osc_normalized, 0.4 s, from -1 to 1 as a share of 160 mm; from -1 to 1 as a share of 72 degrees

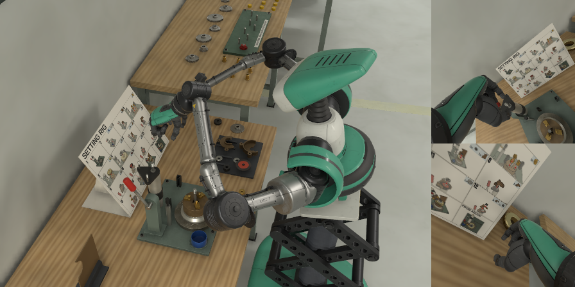R 631 -206 83, 0 0 -100, 100 -9 0, 23, tips 15 21 124, 15 74 125, 6 43 74, -10 40 66, -22 39 60. L 507 200 392, 0 0 -100, -100 1 0, 15, tips 15 -26 124, 15 -68 125, 6 -43 74, -10 -40 66, -21 -38 60. Base. Camera 88 1183 1321, 19 -71 -67, -96 -27 1

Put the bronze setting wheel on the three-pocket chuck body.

[0.515, -0.303, -0.084, 0.004, 0.012, 0.052, 0.52, 0.000, 0.000, 0.000, 0.000, 0.000, 0.000, 0.000, 0.000, 0.000, 0.000, 0.000, 0.000, 0.000, 0.000, 0.000, 0.000, 0.000, 0.000, 0.000, 0.000, 0.000, 0.68, 0.000, 0.000, 0.000, 0.000, 0.000, 0.000, 0.000, 0.000, 0.000, 0.000, 0.000, 0.000, 0.000, 0.000, 0.000, 0.000, 0.000, 0.000]
